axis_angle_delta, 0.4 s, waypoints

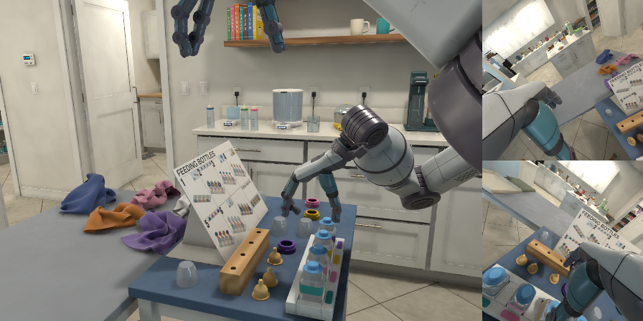R 621 -109 166, 0 0 -100, 100 -4 0, 93, tips 24 -4 153, 27 123 154, 6 96 151. L 715 213 568, 0 0 -100, -100 0 0, 119, tips 22 14 152, 30 -130 154, 6 -130 154. Base. Camera 529 785 535, 29 -93 -25, -96 -29 -2

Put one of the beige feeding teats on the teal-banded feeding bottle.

right position: 0.0 0.0 0.0; gripper: 11.9; thumb: -0.2 -1.0 -0.2; index: 0.3 0.6 -0.1; middle: 0.0 3.4 0.3
base: 0.0 0.0 0.0
